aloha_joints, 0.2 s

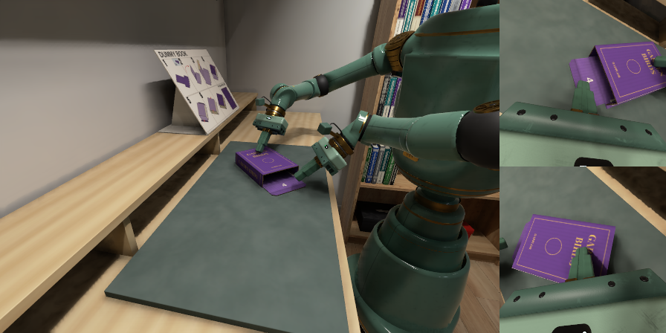R joints 61 44 -63 96 -133 59 -14, 591 -162 75, 48 45 -75, 69 -73 0, 0. L joints 80 22 -104 111 44 -91 -52, 511 21 60, 73 -15 -67, -13 -99 8, 0. Torso joints 312. Base. Camera 737 589 384, -13 -89 -44, -99 15 -1
[1.404, 0.380, -1.819, 1.942, 0.777, -1.590, -0.913, 0.00, 1.066, 0.776, -1.106, 1.675, -2.316, 1.031, -0.236, 0.00, 0.312, 0.000, 0.000, 0.000]

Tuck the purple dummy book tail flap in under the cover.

[1.370, 0.274, -1.725, 1.820, 1.059, -1.900, -0.694, 0.00, 1.062, 0.768, -1.114, 1.658, -2.316, 1.033, -0.240, 0.00, 0.312, 0.000, 0.000, 0.000]
